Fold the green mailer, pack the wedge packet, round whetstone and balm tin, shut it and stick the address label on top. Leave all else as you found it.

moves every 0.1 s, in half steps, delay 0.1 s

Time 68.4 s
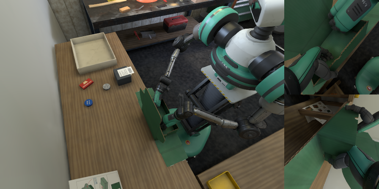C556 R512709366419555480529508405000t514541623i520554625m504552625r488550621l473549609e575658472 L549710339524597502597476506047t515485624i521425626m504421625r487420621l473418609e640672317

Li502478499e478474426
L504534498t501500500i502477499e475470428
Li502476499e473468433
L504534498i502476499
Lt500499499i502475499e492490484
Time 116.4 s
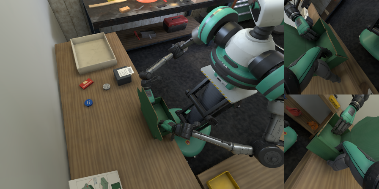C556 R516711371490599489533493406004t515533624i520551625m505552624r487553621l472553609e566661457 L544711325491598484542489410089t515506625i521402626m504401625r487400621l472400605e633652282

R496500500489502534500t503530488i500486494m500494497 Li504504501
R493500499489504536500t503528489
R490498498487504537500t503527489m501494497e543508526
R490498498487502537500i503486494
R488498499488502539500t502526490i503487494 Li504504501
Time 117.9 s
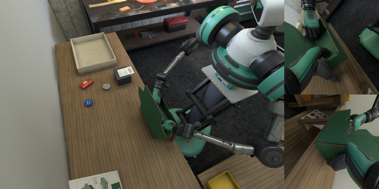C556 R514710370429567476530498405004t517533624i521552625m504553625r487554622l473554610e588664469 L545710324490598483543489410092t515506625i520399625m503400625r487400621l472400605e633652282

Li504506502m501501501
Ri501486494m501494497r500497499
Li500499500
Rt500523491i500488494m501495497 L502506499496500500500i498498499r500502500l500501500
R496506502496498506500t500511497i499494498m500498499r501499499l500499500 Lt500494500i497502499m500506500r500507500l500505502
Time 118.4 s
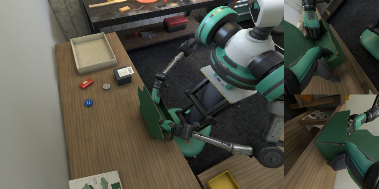C556 R513710370431569477531499405004t517533624i521552626m504553625r487554622l473553610e588664468 L543710324491599486543491410088t515506625i525405627m504401626r487400621l472400605e633652282

R496502502496496506500t499500500i498500500m499500500r501500500l499500500 Lt500489500i496508499m500511500r500512500l500508504
R495498503495494509500t500499500i499501500m499501500r500501500l500501500 Lt500489499i497509499m500511499r500512500l500506503
R493494503494494510500t499499500i499502500m500502500r500502500l500502500 Lt500490500i498511500m500511500r500512500l500509503
R493492503494494510500t499499500i499503500m500503500r500503500l500503500 L498500492495502498500t500490500i499512500m500512500r500512500l500511501
R495492504495492509500t499497500i499504500m500504500r500505500l500505500 L496490486489504496500t500489500i499513500m500511500r500505500l500512501
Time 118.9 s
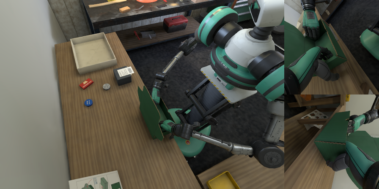C556 R513709370429566474533498406008t518531624i520554626m504554625r487555622l473554610e587663470 L543710325491598485542490410068t515494624i522410625m504412625r487414621l472409608e633652282

R497490504495492509500t499491500i499514500m500512500r500512500l500510500 L492484484488506508500i500510500m500505500r500505500l500504500
R497490504495494509500t498487500i500517500m500516500r500516500l500517499 L490484489489506523500t500498500m500503500r500503500l500503500
R498492501496496506500t498486500i501518500m500517500l498518500 L493490490489506534500t500502500i500501500m500501500
Rt499493500r500511500l500513499 L491488491491504537500t500492499i500505499m500504499
Rt499498500l500508499 L489490492492504539500t500498500i500501500m500501500
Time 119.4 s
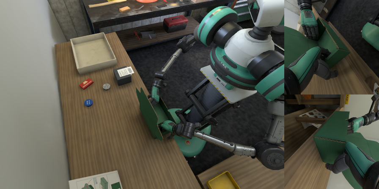C556 R511706370426560469538497407037t516519625i520571626m504571625r488571622l473571610e584660474 L541707321479595477540487409047t515485625i521423625m504423626r487423621l473420609e636651280

L488492493492506539500t500492499i500504499m500503499
Ri501500500 L489496492491504537500t500502500i500498500m500499500
L490500489489504538500i500498500
L491502491489502538500
L490502489489502538500
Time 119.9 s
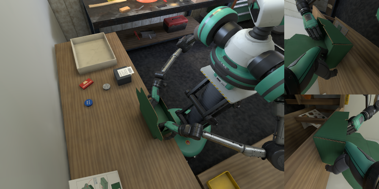C556 R511706370426560468538497408045t515517625i521576626m504576625r487577622l473579609e583660474 L537705319449581472540494409041t515481624i521425625m504424625r487423622l473421609e646650279

L489502490491502537500
L489504490491502537500
R492500497 L484504490493502528500
R480498492 L480502490
R469500486 L469500486497500504500
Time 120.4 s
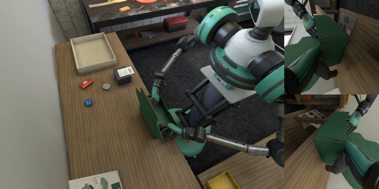C556 R511706370426560468538497408045t515517625i521576626m504576625r487577622l473579609e583660474 L533705316427560468540500408043t515482624i521424625m504424625r487423622l473421609e653653281

R461500483 L461500488
R455502484 L454502487
R450500484500498500500 L451500486500498500500
R446500484e461498470 L448500485
R446500484 L448500485
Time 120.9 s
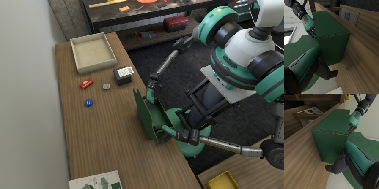C556 R501706366426560468538497408045t515517625i521576626m504576625r488577622l473579609e575660469 L523705313426558467540499408044t515482624i521424625m504424625r488423621l473421609e644653281

R448500483 L448498485
R448500483500498500500 L448498485500498500500
R449498480 L448498485
R448498483 L449500486
R452500483 L451498486
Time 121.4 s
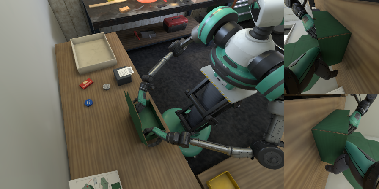C556 R488706362427560467540497408045t515517625i521576626m504576625r488577622l473579609e566659460 L510705309426558466542499409044t515482624i521424625m504424625r488424621l473421609e632651281

R456500486 L456498488
R464500486 L465498488e466490503
R472498487 L473498491e473492504
R499486498502500495500 L501486502503500496500e501498497
R532466516502500490500 L535466517507498492500e534502488
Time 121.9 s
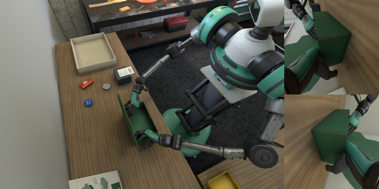C556 R478706358427560466540497408045t515517625i521576626m504576625r488577622l473579609e560659452 L500705306426558466541499409044t515482624i521424625m504424625r488424621l473421609e622648281

R556448529507502486500 L559450525509496487500e553506486
R561438531507504483500 L560438529507494483500
R553434532510510480500 L557434522508490479500
R545438534513516476500 L553438514509484476500
R525448543512522479500 L549448492509478478500
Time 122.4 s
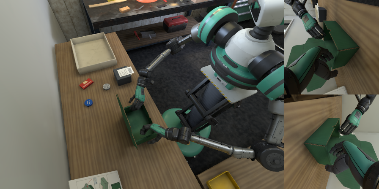C556 R489695364434570472537497407045t515517625i521576626m504576625r488577622l473579609e562655464 L512693311435568467545500411044t515482624i521424625m504424625r487423621l473421609e631647278

R508466554508526480500 L548464471511472481500
R495478564507530481500e513492527 L545474454510468484500
R491480564504532480500 L543480451511468486500
R492486548504524485500 L531486463508476489500
R494494525 L516494482
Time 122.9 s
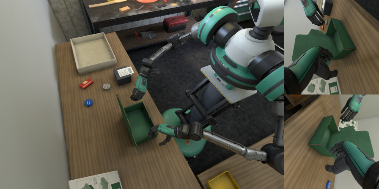C556 R492686378444582491515499401044t515517625i521576626m504576625r488577622l473579609e564652471 L525685304455580461564499423044t515482624i521424625m504424625r487423621l473421609e639644274

hold
hold
hold
hold
hold
R502498499
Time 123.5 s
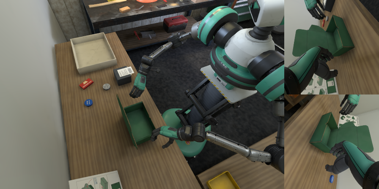C556 R492686381446584494510500401044t515517625i521576626m504576625r488577622l473579609e564651473 L527684302459582460568498427044t515482624i521424625m504424625r487423621l473421609e640644273

R504496500 L501498502
R504496500
hold
hold
R498498519495516498500t500499500i500502500m500502500r500502500l499501500 L526464499
R494498538492532497500t500493500i500507500m500508500r500507500l500504501 L546434498
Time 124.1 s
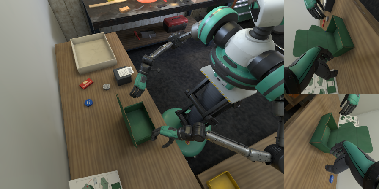C556 R492685381446584494510500401044t515517625i521576626m504576625r488577622l473579609e564651473 L527684302459582460568498427044t515482624i521424625m504424625r487423621l473421609e640644273

R493498550489540496500t500488500i500513500m500513500r500513500l500512500 L542440500
R491496551489540496500t500483500i500516500m500516500r500516500l500515498
R490498549488540494500i500513500m500512500r500513500 L503496501
R487500548488540494500l500506498
R487500548488540494500e542522500
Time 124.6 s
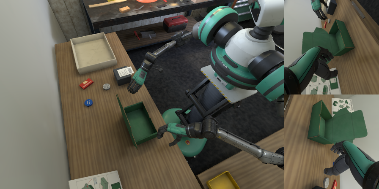C556 R490684393449586503479491403077t515501625i521593626m504593626r487593622l473594607e572652478 L534674302459582460568498426044t515482624i521424625m504424625r487423621l473421609e645638270

R490498549489540496500e541524494
R492496548489540496500e540524490
R490496549489540496500e536522487
R488498550488540494500e534522484
R488498545491536495500
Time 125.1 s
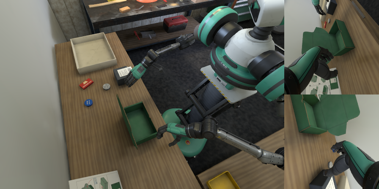C556 R488684405455589511447483417082t515498625i521595626m504595625r487596622l473595607e582657477 L534674302459582460568498426044t515482624i521424625m504424625r487423621l473421609e645638270

R492498530495524498500
hold
R501500502500502500500
hold
hold
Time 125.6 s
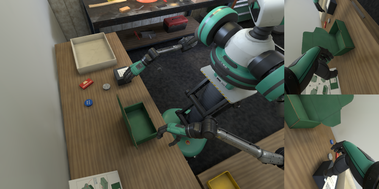C556 R487684412459590514433481428082t515498625i521595626m504595625r487596622l473595607e586660474 L533674302459582460568498426044t515482624i521424625m504424625r487423621l473421609e645638270

B500498502
B500491509
B500480519
B501468530
B502459539
B503451547
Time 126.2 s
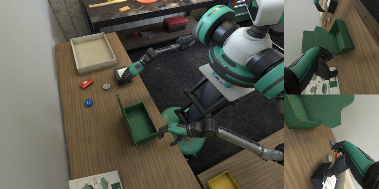C556 R483684411458590513436481425082t515498625i521595626m504595625r487596622l473595607e579660478 L535675303461582459571499430044t515482624i521424625m504424625r487423621l473421609e648638277

B503446552
B503443555
B504443555
B504444554
B503448550
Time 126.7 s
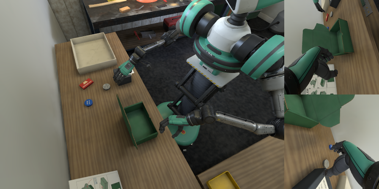C556 R469684409457590506449481416082t515498625i521595626m504595625r487596622l473595607e551660492 L538674311468582453581498442044t515482624i521424625m504424625r487423621l473421609e654638305

B502454545
B502462537
B501472528
B500483517
hold
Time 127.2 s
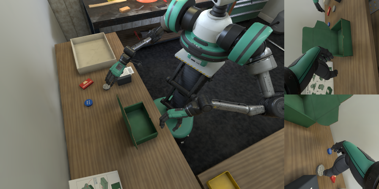C556 R456684405457590499463481409082t515498625i521595626m504595625r487596622l473595607e526660498 L539674319476582448589498455044t515482624i521424625m504424625r487423621l473421609e655638329

hold
hold
hold
hold
hold
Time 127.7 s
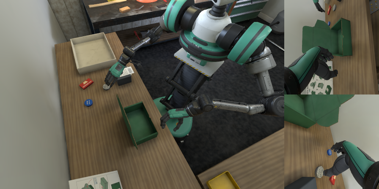C556 R455684404457590498465481408082t515498625i521595626m504595625r487596622l473595607e524660499 L540675319477582448590498457044t515482624i521424625m504424625r487423621l473421609e655638331

hold
L502500499
hold
hold
hold
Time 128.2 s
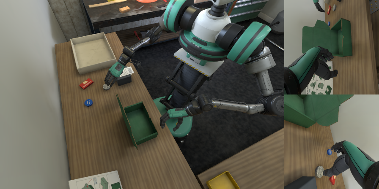C556 R455684404457590498465481408082t515498625i521595626m504595625r487596622l473595607e524660499 L539674319477582448590498457044t515482624i521424625m504424625r487423621l473421609e655638331

R500498500 L500498500
Re496510500 L500496500e498508496
R500496500e491518500 Le498516492
Re487528500 Le498524490
Re484532499 Le497526488
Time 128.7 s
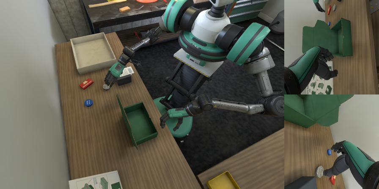C556 R455684404457590498464481408082t515498625i521595626m504595625r487596622l473595607e524662499 L540674319477582448590498457044t515482624i521424625m504424625r487423621l473421609e655639330

Re484534499 Le496528486
R500498500e484532499 Le494528487
Re486526498 L500498500e495524489
R500500500e490520498 L500500500e497518493
Re495510498 L500500500
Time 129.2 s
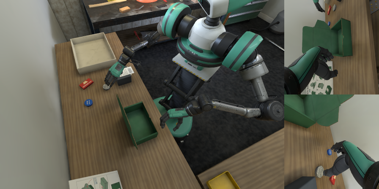C556 R455684404457590498465481408082t515498625i521595626m504595625r487596622l473595607e520669499 L539674319477582448590498457044t515482624i521424625m504424625r487423621l473421609e654646327

hold
hold
hold
hold
hold
